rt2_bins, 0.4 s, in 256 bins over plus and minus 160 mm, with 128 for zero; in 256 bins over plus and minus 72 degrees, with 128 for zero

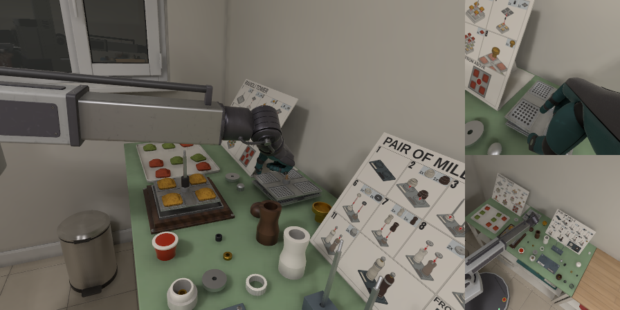R 802 265 92, -24 39 -89, 89 46 -3, 19, tips 15 21 122, 15 74 123, 6 36 87, -9 32 78, -18 32 70. Base. Camera 651 -471 452, 6 92 -40, 100 -5 4

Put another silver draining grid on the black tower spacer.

0 177 146 120 128 129 117 203 128 128 128 128 128 128 128 128 128 128 128 128 128 128 128 128 128 128
